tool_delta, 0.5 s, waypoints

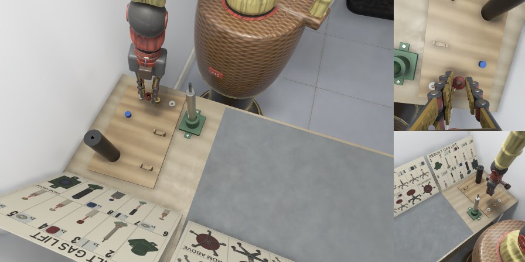R -161 601 395, -20 98 -4, -98 -20 7, 21. Camera 752, -1 92 40, 100 1 0

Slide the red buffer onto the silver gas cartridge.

R523482380507502485479
